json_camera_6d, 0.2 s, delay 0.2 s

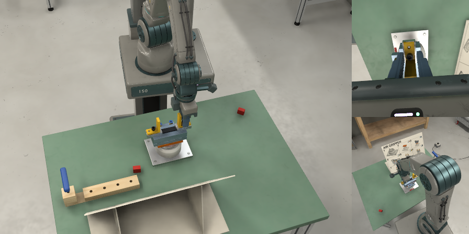R 28 11 1496, -3 65 76, 30 73 -61, 24. Base. Camera 1292, 3 -65 -76
{"arm": {"position": [0.028, 0.011, 1.496], "rotation": [0.952, -0.214, 0.217, 0.303, 0.732, -0.611], "gripper": 0.024}, "base": [0.000, 0.000, 0.000]}

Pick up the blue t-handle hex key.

{"arm": {"position": [0.029, -0.003, 1.480], "rotation": [0.952, -0.213, 0.218, 0.304, 0.731, -0.611], "gripper": 0.024}, "base": [0.000, 0.000, 0.000]}
